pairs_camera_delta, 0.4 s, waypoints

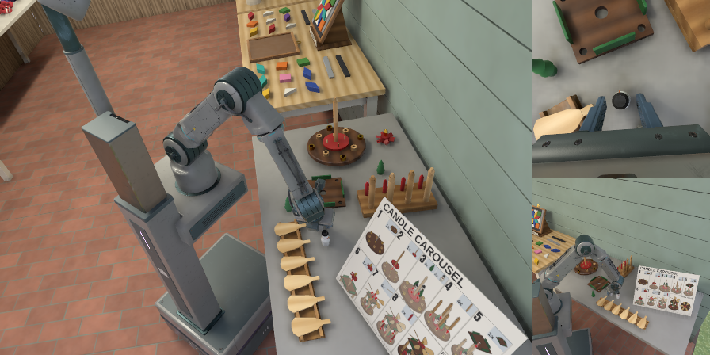R 172 148 1278, 26 35 90, 94 12 -32, 45. Base. Camera 1027, -14 -73 -67

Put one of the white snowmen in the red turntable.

position x=+3 y=+3 z=+8 rotation rx=-0.1 ry=+0.1 rz=+0.0 | base forward=+0 left=+0 turn_left=+0.0
